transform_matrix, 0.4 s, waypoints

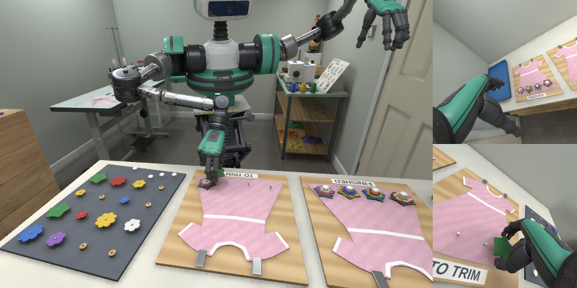R 492 -87 859, 2 0 -100, 89 -46 2, 51, tips 15 13 124, 24 79 125, 6 79 126, -10 42 56, -22 42 51. L 446 396 1220, 0 0 -100, -100 0 0, 96, tips 15 12 123, 21 -106 124, 4 -106 125, -13 -107 122, -28 -104 102. Base. Camera 1083 -152 1264, -89 10 -45, 13 99 -3
right matrix: 0.458 0.889 0.024 0.492 0.889 -0.458 -0.004 -0.087 0.007 0.024 -1.000 0.859; gripper: 0.051; thumb: 0.015 0.013 0.124; index: 0.024 0.079 0.125; middle: 0.006 0.079 0.126; ring: -0.010 0.042 0.056; little: -0.022 0.042 0.051
left matrix: -0.002 -1.000 0.002 0.446 -1.000 0.002 0.000 0.396 0.000 -0.002 -1.000 1.220; gripper: 0.096; thumb: 0.015 0.012 0.123; index: 0.021 -0.106 0.124; middle: 0.004 -0.106 0.125; ring: -0.013 -0.107 0.122; little: -0.028 -0.104 0.102
base: 0.000 0.000 0.000

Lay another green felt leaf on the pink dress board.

right matrix: 0.453 0.891 0.012 0.490 0.891 -0.453 -0.003 -0.083 0.003 0.012 -1.000 0.859; gripper: 0.036; thumb: 0.015 0.025 0.123; index: 0.024 0.073 0.124; middle: 0.006 0.072 0.124; little: -0.021 0.041 0.051
left matrix: -0.002 -1.000 0.002 0.446 -1.000 0.002 -0.001 0.396 0.001 -0.002 -1.000 1.221
